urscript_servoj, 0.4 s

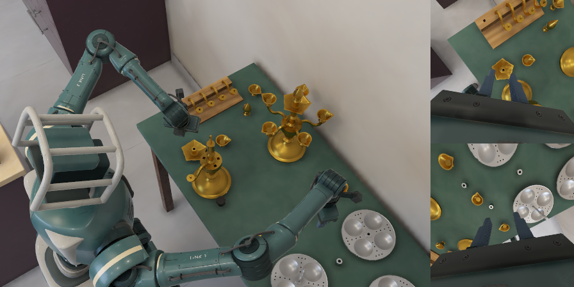R joints 110 33 -124 55 -63 83 -144, 598 -324 986, -1 -1 -100, -36 -93 1, 46. L joints 111 36 -115 117 81 -84 -56, 444 176 946, 28 26 -92, 69 -72 1, 30. Torso joints 365. Base. Camera 20 -672 2403, 28 44 -86, 84 -54 0
servoj([1.9262, 0.5726, -2.1602, 0.9550, -1.1048, 1.4488, -2.5051]) # right
rq_move(149) # right
servoj([1.9430, 0.6207, -2.0035, 2.0455, 1.4073, -1.4598, -0.9723]) # left
rq_move(185) # left
set_torso([0.365])
set_base([0.000, 0.000, 0.0000])

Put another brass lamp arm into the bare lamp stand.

servoj([1.9265, 0.5716, -2.1600, 0.9521, -1.1042, 1.4514, -2.5066]) # right
servoj([1.8382, 0.6434, -2.0611, 1.6896, 1.3949, -1.4356, -0.9934]) # left
set_torso([0.364])
